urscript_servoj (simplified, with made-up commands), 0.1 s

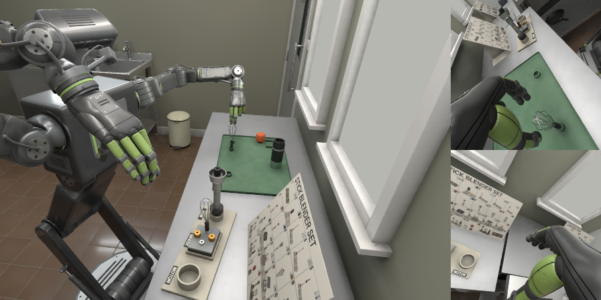R joints 2 137 28 116 120 -62 44, 391 -243 444, 0 0 -100, 100 0 0, 96, tips 15 -12 123, 21 106 124, 4 106 125, -13 107 122, -28 104 102. L joints 108 100 -103 73 123 -95 -91, 289 583 188, 0 0 -100, -38 92 0, 55, tips 15 -12 124, 24 -82 126, 7 -82 126, -10 -40 66, -21 -39 60. Torso joints 445. Base. Camera 709 -552 721, -32 80 -51, 92 39 3
right: servoj([0.0419, 2.3878, 0.4938, 2.0263, 2.0909, -1.0780, 0.7670])
right: rq_move(0)
right: set_thumb([0.015, -0.012, 0.123])
right: set_index([0.021, 0.106, 0.124])
right: set_middle([0.004, 0.106, 0.125])
right: set_ring([-0.013, 0.107, 0.122])
right: set_little([-0.028, 0.104, 0.102])
left: servoj([1.8870, 1.7412, -1.8014, 1.2773, 2.1395, -1.6575, -1.5922])
left: rq_move(108)
left: set_thumb([0.015, -0.012, 0.124])
left: set_index([0.024, -0.082, 0.126])
left: set_middle([0.007, -0.082, 0.126])
left: set_ring([-0.010, -0.040, 0.066])
left: set_little([-0.021, -0.039, 0.060])
set_torso([0.445])
set_base([0.000, 0.000, 0.0000])

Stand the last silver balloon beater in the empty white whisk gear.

left: servoj([1.8765, 1.7444, -1.8171, 1.2821, 2.1472, -1.6363, -1.6044])
left: set_thumb([0.015, -0.012, 0.125])
left: set_index([0.023, -0.082, 0.126])
left: set_middle([0.007, -0.083, 0.126])
left: set_little([-0.021, -0.039, 0.059])
